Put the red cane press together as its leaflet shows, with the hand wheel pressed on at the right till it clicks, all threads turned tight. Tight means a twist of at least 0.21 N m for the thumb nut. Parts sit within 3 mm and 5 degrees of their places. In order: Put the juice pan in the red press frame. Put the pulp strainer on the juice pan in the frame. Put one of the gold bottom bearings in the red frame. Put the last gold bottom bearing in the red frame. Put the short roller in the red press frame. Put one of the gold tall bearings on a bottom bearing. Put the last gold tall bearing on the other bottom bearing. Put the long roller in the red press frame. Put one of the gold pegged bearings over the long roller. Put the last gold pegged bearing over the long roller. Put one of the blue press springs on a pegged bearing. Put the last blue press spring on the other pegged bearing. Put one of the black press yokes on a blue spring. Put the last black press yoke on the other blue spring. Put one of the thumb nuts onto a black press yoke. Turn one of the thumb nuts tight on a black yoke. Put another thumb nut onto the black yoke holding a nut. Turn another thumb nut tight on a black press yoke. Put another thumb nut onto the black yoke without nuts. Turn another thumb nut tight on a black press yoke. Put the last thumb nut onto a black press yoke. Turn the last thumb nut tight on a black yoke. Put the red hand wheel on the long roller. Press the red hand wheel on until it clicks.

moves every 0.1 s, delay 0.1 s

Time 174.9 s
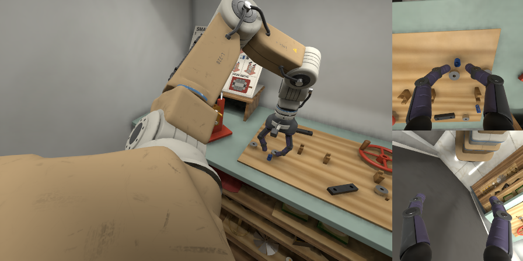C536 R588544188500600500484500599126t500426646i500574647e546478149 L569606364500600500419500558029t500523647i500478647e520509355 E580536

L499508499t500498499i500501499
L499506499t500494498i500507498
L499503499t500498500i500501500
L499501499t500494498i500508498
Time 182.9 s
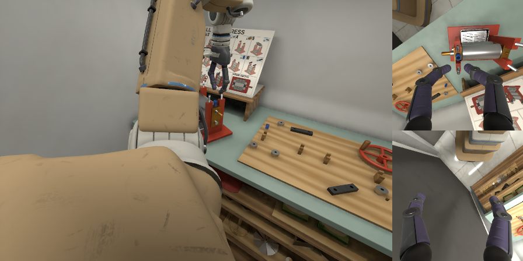C536 R588544188500600500484500599126t500426646i500574647e547478149 L522563404501600501453499588025t500521646i500479647e496491349 E580536

B497506491
B491517476
B486528461
B483536450
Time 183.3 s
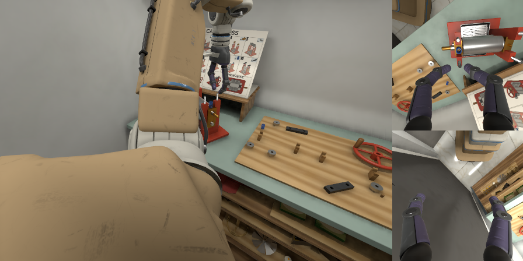C536 R588545189500600500484500599126t500426646i500574647e548478150 L522562404501600501453499588025t500521646i500479647e494491349 E580536

B482539444
B482539445
B484535451
B487526463
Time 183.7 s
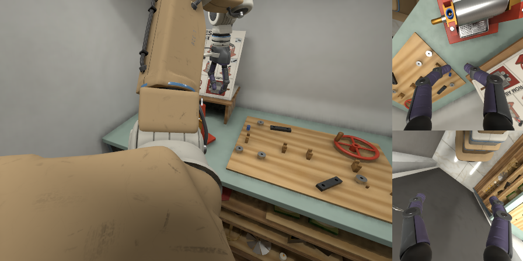C537 R588544188500600500484500599126t500426646i500574647e547478149 L522563404501600501453500588025t500521646i500479647e497491349 E580536

B492514479
hold
hold
hold
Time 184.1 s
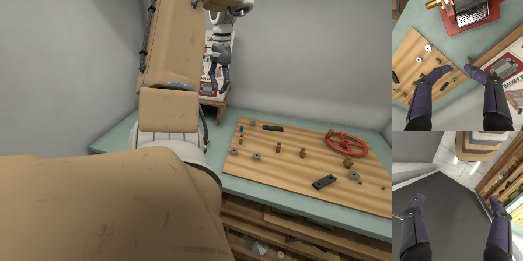C537 R589544188500600500484500599126t500426646i500574647e547478148 L522563403501600501453499588025t500521646i500479647e497491349 E580536

hold
hold
hold
hold
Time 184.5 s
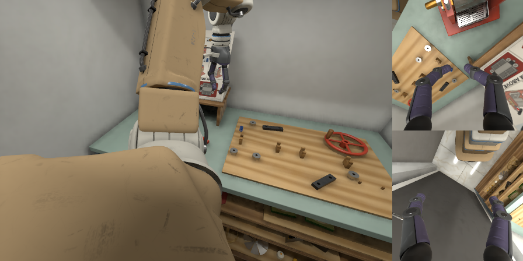C537 R588544188500600500484500599126t500426646i500574647e547478149 L522563404501600501453499588025t500521646i500479647e496491349 E580536

hold
hold
hold
L513493501500495500500t500502500i500498500
L528490503500490500500
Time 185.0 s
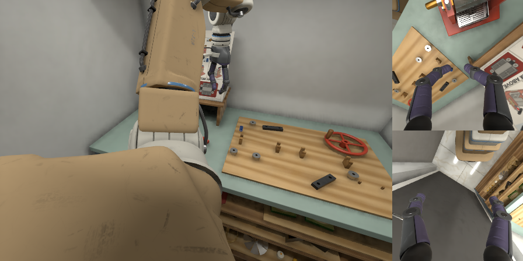C536 R588544188500600500484500599126t500426646i500574647e547478149 L522563404501600501453499588025t500521646i500479647e496491349 E580536

L540499505500485500500
L544512507500481500500
L538528507500478499500
L530540506500478499500
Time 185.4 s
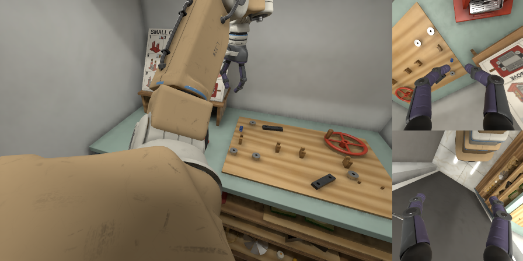C536 R588544188500600500484500599126t500426646i500574647e547478149 L535562406500600501438499579029t500523646i500477647e514498351 E580536

L523545504500478499500
L519547503500478499500
L515545502500480499500
L510539502500483499500
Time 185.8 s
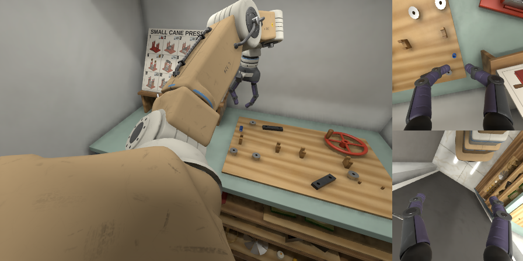C536 R588544188500600500484500599126t500426646i500574647e546478149 L549583408499600500414499551029t500523646i500477647e522512356 E580536

L506530501501489498500
L502522500501495498500
L500510499
hold
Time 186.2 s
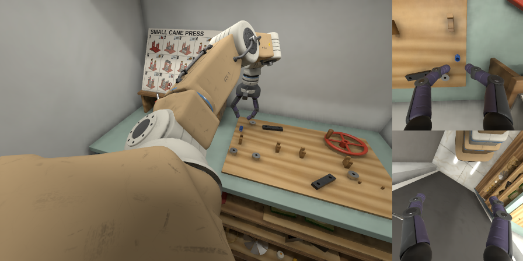C537 R588544188500600500484500599126t500426646i500574647e546478149 L553597409500600500406500535029t500523646i500477647e523520359 E580536

hold
L499498498500500500500
hold
hold
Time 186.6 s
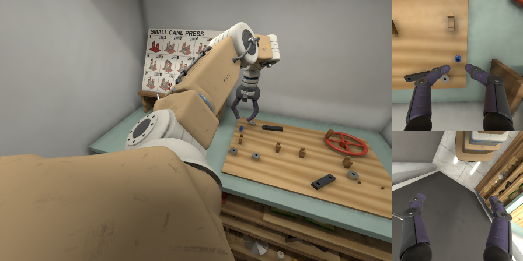C536 R588544188500600500484500599126t500426646i500574647e546478149 L553598409500600500406500535029t500523646i500477647e523521359 E580536

hold
hold
hold
L498499498
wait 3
L499510498
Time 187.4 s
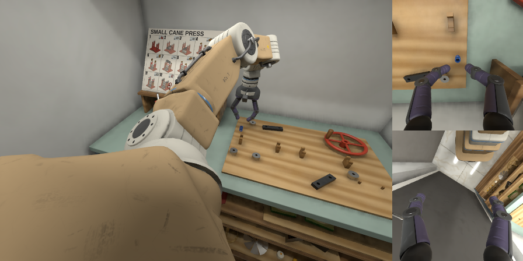C536 R588544188500600500484500599126t500426646i500574647e546478149 L553599409500600500406500535029t500523646i500477647e522521359 E580536

L499522498
L498521499
L499514499
L499510498
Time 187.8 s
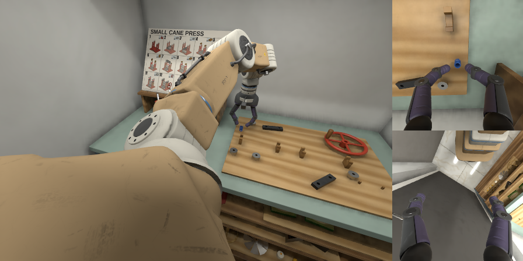C537 R588544188500600500484500599126t500426646i500574647e546478149 L553607409500600500406500535029t500523646i500477647e522524361 E580536

L499508498i500501500
L499505498t500496499i500506498
L499503499t500497500i500503500
L499501499t500497499i500505499
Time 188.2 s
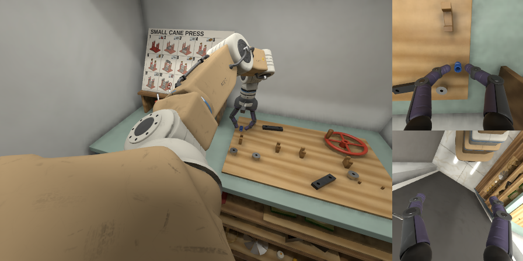C536 R588544188500600500484500599126t500426646i500574647e546478149 L553610409500600500406500535027t500522646i500478647e521526361 E580536

Lt500501501i500499501
Lt500500501i500499500
hold
Lt500495500i500504500
Lt500494499
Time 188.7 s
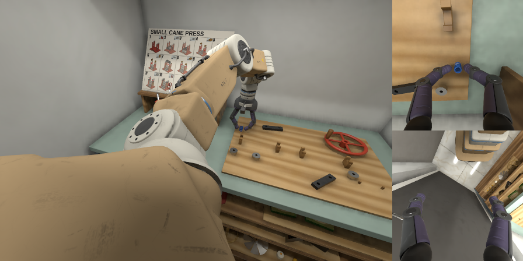C536 R588544188500600500484500599126t500426646i500574647e546478149 L553611409500600500406500535023t500520647i500480646e521527361 E580536

Lt500494499
Lt500495500i500505500
Lt500496500i500505500
Lt500499500i500501500
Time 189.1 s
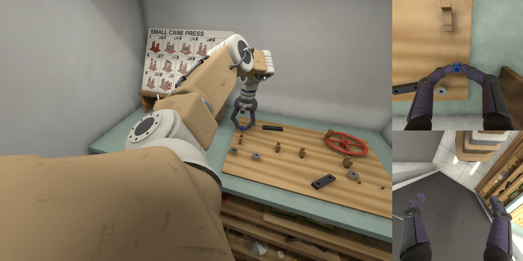C536 R588544188500600500484500599126t500426646i500574647e546478149 L553611409500600500406500535012t500514646i500485647e521527361 E580536

Lt500497498i500506497
Lt500496498i500507497
Lt500494498i500508497
hold
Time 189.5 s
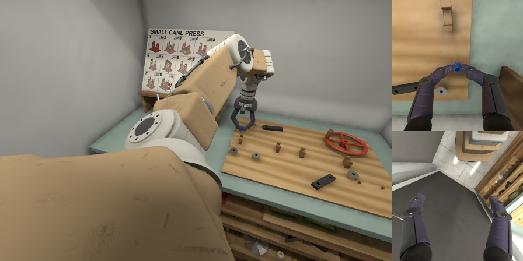C536 R588544188500600500484500599126t500426646i500574647e546478149 L553611409500600500406500535011t500514646i500486646e521527361 E580536

hold
L498494498
L498489498
L499480498
L499472498
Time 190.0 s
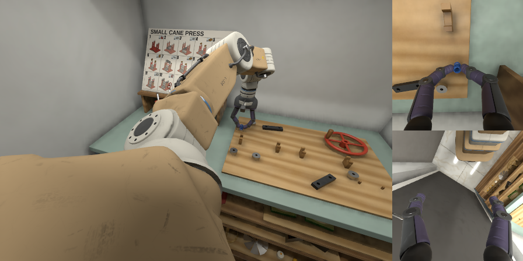C536 R588544188500600500484500599126t500426646i500574647e546478149 L553609409500600500406500535011t500513646i500486646e521526361 E580536

L496462498500501500500
L490454498500502500500
L478455498500504501500
L467461498500506501500
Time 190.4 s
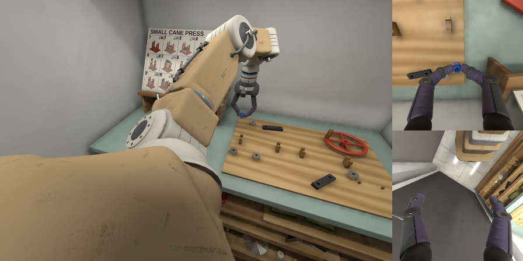C536 R588544188500600500484500599126t500426646i500574647e546478149 L550592410501600500407501537011t500513646i500486646e520518359 E580536

L460465498500507500500
L458468497500507500500
L456469497499507501500
L456470497499507501500e479477491
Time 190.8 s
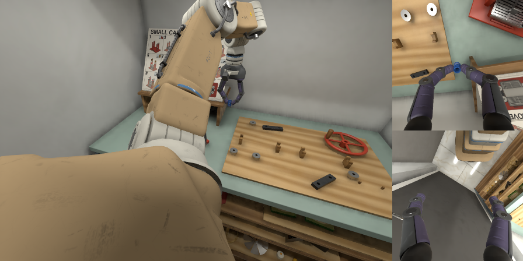C536 R588544188500600500484500599126t500426646i500574647e547478149 L534577409502600500411501546011t500513646i500486646e508506358 E580536

L455470497500507501500e478476488
L454472497500507501500e480480489
L453475498500508501500e483485491
L453478498500508501500e485489492
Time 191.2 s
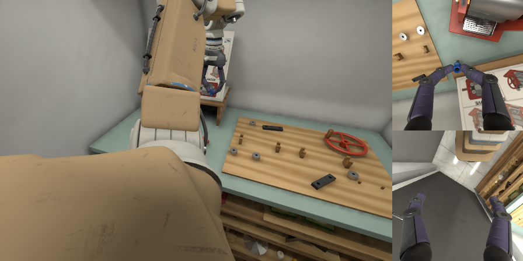C536 R588544188500600500484500599126t500426646i500574647e547478149 L515565409502600500417502556011t500513646i500486646e497497354 E580536

L452482498500507501500
L450486498500507501500
L449491497500507501500
L449495498500507501500
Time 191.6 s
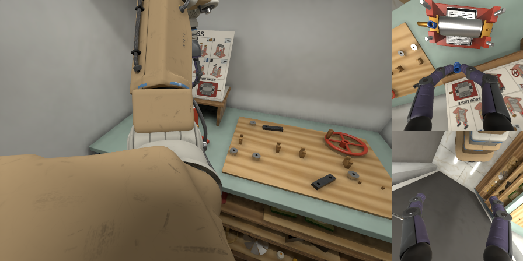C536 R588544188500600500484500599126t500426646i500574647e547478149 L494559409502600499423502564011t500513646i500486646e488492351 E580536

L449500499500507502500
L452506498500507501500
L467518498500505501500
L482528499
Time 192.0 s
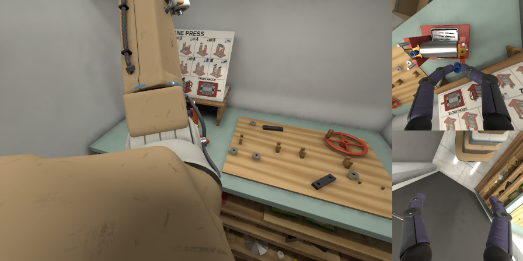C536 R588544188500600500484500599126t500426646i500574647e547478149 L473561409502600499430502572011t500513646i500486646e479492350 E580536

L493527499
L498520499
L499510499
hold
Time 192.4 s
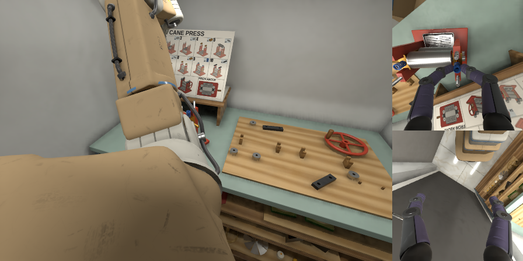C537 R589544188500600500484500599126t500426646i500574647e547478149 L471572409501600499431502572011t500513646i500486646e471496351 E580536

hold
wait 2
L499500499
L499501499501500500500
L499502499
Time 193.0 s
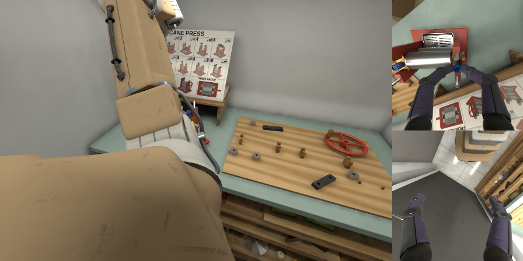C536 R588544188500600500484500599126t500426646i500574647e547478149 L471572409501600499431501572011t500513646i500486646e471496351 E580536

L500502498
L500502498
L499502499
L499502499
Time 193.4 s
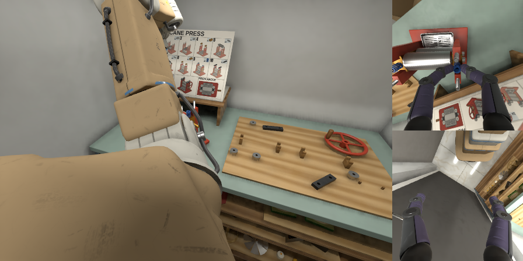C536 R588544188500600500484500599126t500426646i500574647e547478149 L471574409501600500431501572011t500513646i500486646e469497351 E580536

L499502499
L499503498
L499502498
hold
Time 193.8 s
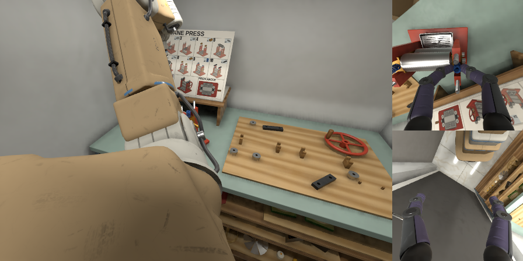C536 R588544188500600500484500599126t500426646i500574647e547478149 L471575409501600500431501572011t500513646i500486646e468498351 E580536

hold
Lt500497499i500503499
Lt500499500i500501500
Lt500502500i500498500
Lt500504500i500496500
Lt500508500i500494500
Li500494500
Lt500504500i500497500
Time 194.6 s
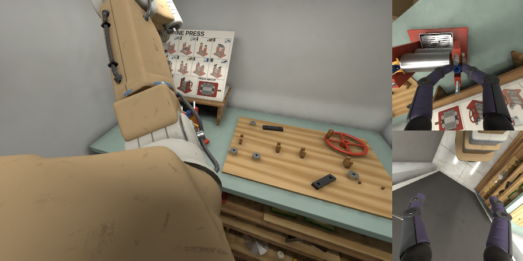C536 R588544188500600500484500599126t500426646i500574647e547478149 L471576409501600500431501572018t500517646i500482647e468498351 E580536

hold
L499494499
L499486499
L499478499
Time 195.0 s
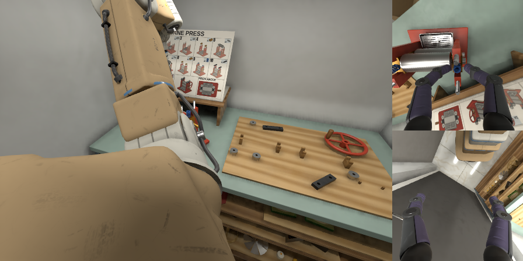C536 R588544188500600500484500599126t500426646i500574647e547478149 L471575409501600500431501572026t500521646i500479647e469497351 E580536

L500473499
L502474499
L503481500
L503488500
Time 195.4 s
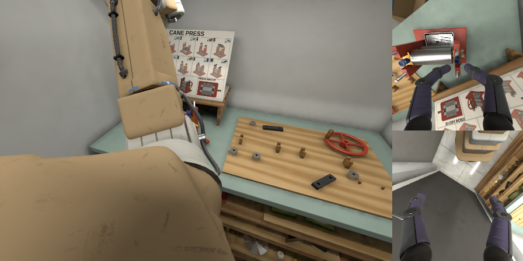C536 R589544188500600500484500599126t500426646i500574647e547478149 L471567409500600500431500572025t500521646i500479647e474494350 E580536

L501494499
hold
hold
hold
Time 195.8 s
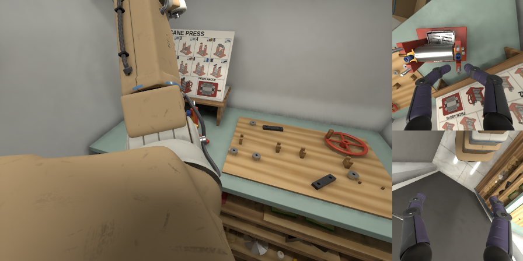C536 R588544188500600500484500599126t500426646i500574647e547478149 L472563409501600500431501572025t500521646i500479647e477493350 E580536

B503500495
B510500482
B520500465
B529500450
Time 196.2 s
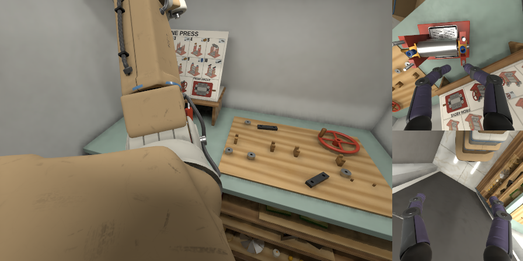C536 R589544188500600500484500599126t500426646i500574647e548478150 L473563409501600500431501572025t500521646i500479647e475493349 E580536

B534499442
B535499440
B531499446
B524499458
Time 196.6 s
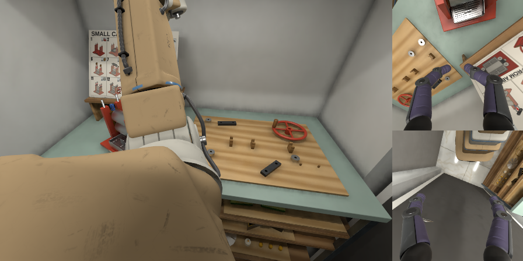C537 R589545188500600500484500599126t500426646i500574647e546478150 L472563409500600500431500572025t500521646i500479647e472493349 E580536

B514500476
hold
hold
hold
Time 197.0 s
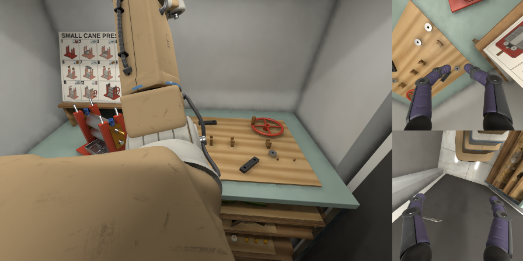C536 R588544188500600500484500599126t500426646i500574647e546478149 L471563409500600500431501572025t500521646i500479647e476493350 E580536

hold
hold
hold
hold
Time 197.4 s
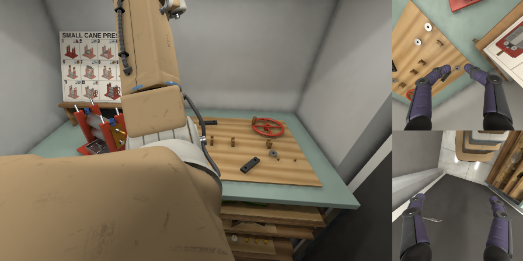C536 R588544188500600500484500599126t500426646i500574647e547478149 L472563409500600500431501572025t500521646i500479647e476493350 E580536

L507493499500503500500t500505500i500495500
L517489501500506500500
L530492507500510500500t500505500
L540498513500513500500
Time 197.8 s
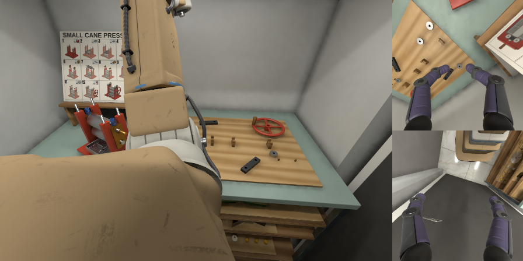C536 R589544188500600500484500599126t500426646i500574647e547478149 L478560410500600500436500577033t500525646i500475647e480492350 E580536

L543506515500514500500
L542512514501514499500
L538520513501514499500
L535528512501515499500
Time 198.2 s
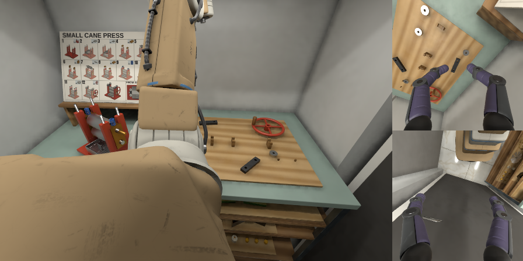C536 R588544188500600500484500599126t500426646i500574647e547478149 L496564417499600499453500588036t500527646i500474647e492496354 E580536

L530534510501515499500
L526538509501514499500
L524540509501514499500
L522541508501514499500
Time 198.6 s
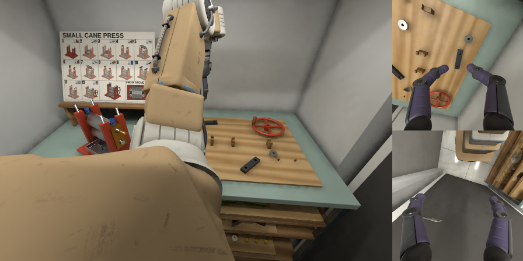C536 R588544188500600500484500599126t500426646i500574647e547478149 L509580421499600499473500596036t500527646i500474647e498504359 E580536

L517538506501512499500
L511534503501509499500
L506527501501506499500
L502519500
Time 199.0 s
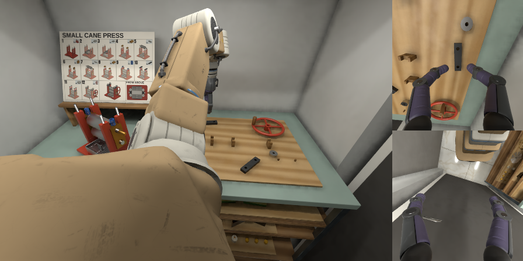C537 R588544188500600500484500599126t500426646i500574647e547478149 L516596424499600499489501599036t500527646i500474647e502514364 E580536

L500509499
L499502499
hold
hold
hold
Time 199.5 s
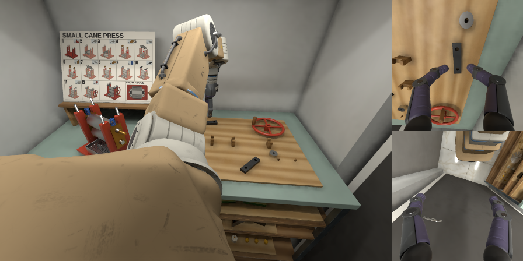C537 R588544188500600500484500599126t500426646i500574647e547478149 L516601424500600500490500600036t500527646i500474647e501517365 E580536

hold
L500498498
hold
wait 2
L499511499
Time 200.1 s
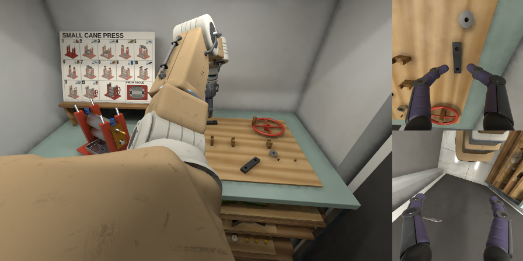C537 R588544188500600500484500599126t500426646i500574647e547478149 L516601424500600500490500600036t500527646i500474647e501516365 E580536

L500523498500501499500
L500521498500502499500
L499515499
L499510499
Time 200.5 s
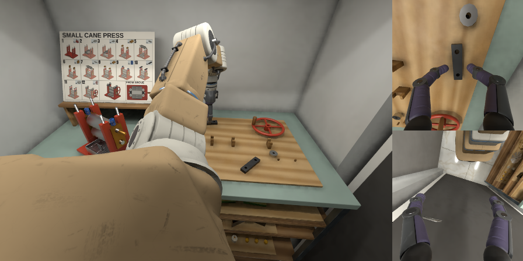C537 R588544188500600500484500599126t500426646i500574647e547478149 L517609424500600500492500600036t500527646i500474647e501521366 E580536

L499508498t500499500i500501500
L499505498t500495498i500507498
L499503499t500497500i500503500
Lt500494498i500509498
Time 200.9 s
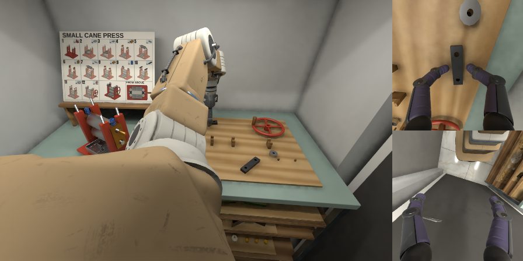C537 R588544188500600500484500599126t500426646i500574647e547478149 L517613424500600500492500600031t500524645i500477646e501523367 E580536

L499499498t500501501i500499501
Lt500496499i500506499
Lt500491498i500513496
Lt500485495i500521492
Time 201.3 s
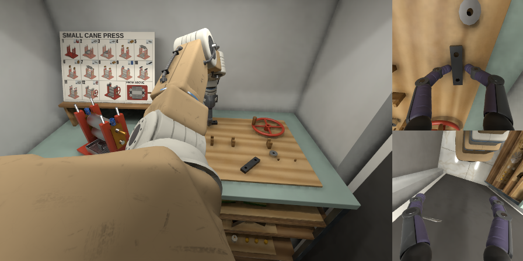C536 R588544188500600500484500599126t500426646i500574647e547478149 L517613424500600500492500600024t500522645i500481646e501523367 E580536

Li500520492
Lt500486495i500519492
hold
Lt500485495
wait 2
L499495498
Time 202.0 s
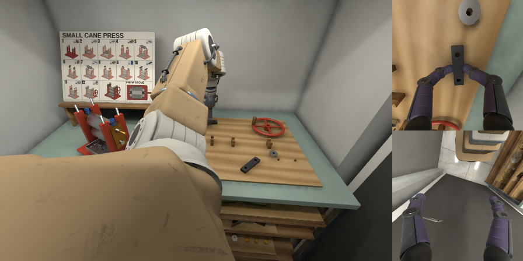C537 R588544188500600500484500599126t500426646i500574647e547478149 L517613424500600500492500600016t500518645i500485645e501523367 E580536

L499490498
L499480498
L498470498
L495459497500499500500
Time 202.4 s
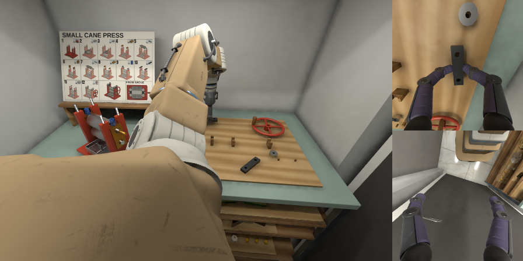C537 R588544188500600500484500599126t500426646i500574647e547478149 L516608424500600500492500600016t500518645i500485645e501521366 E580536

L490453495500498500500
L477460491500494500500
L463468487500491500500
L455475484500489501500
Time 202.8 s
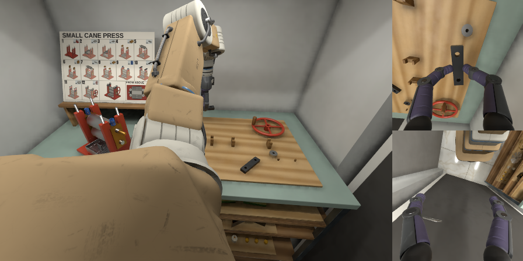C537 R588544188500600500484500599126t500426646i500574647e546478149 L509591422501600501486500599016t500518645i500485645e497510363 E580536

L453478484500489501500
L454479484499489501500
L453478484499489500500
L453478484500489500500
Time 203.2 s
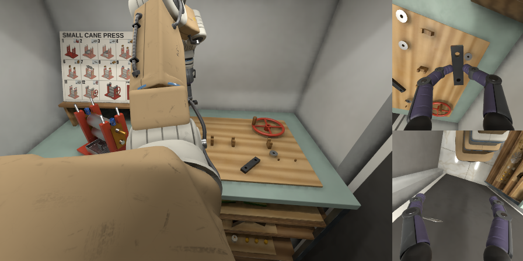C537 R588544188500600500484500599126t500426646i500574647e547478149 L490582416501600501470500595016t500518645i500485645e482501357 E580536

L453478484500488501500
L454479484499489501500
L453479484499489501500
L454479484500489501500
